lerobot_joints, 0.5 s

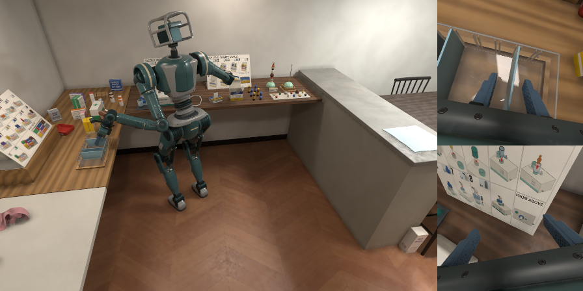R joints -9 56 20 135 -125 82 21, 412 -351 987, 64 8 -76, 13 -99 1, 110. L joints -35 -4 76 130 -144 76 2, 79 581 848, 31 50 -81, 86 -50 2, 45. Torso joints 400. Base. Camera -1446 866 1776, 62 -53 -58, -64 -77 1
{"right_j1.pos": -9.2, "right_j2.pos": 55.7, "right_j3.pos": 20.1, "right_j4.pos": 135.4, "right_j5.pos": -125.4, "right_j6.pos": 81.7, "right_j7.pos": 20.6, "right_grip.pos": 100, "left_j1.pos": -35.3, "left_j2.pos": -3.7, "left_j3.pos": 76.3, "left_j4.pos": 129.6, "left_j5.pos": -143.7, "left_j6.pos": 75.6, "left_j7.pos": 1.9, "left_grip.pos": 41, "t1.pos": 400.1, "forward.pos": 0.0, "left.pos": 0.0, "turn_left.pos": 0.0}

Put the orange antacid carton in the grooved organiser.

{"right_j1.pos": -9.2, "right_j2.pos": 55.7, "right_j3.pos": 20.1, "right_j4.pos": 135.4, "right_j5.pos": -125.4, "right_j6.pos": 81.7, "right_j7.pos": 20.6, "right_grip.pos": 100, "left_j1.pos": -35.5, "left_j2.pos": -3.2, "left_j3.pos": 76.8, "left_j4.pos": 130.5, "left_j5.pos": -143.3, "left_j6.pos": 76.8, "left_j7.pos": 2.7, "left_grip.pos": 49, "t1.pos": 400.1, "forward.pos": 0.1, "left.pos": 0.1, "turn_left.pos": 0.0}
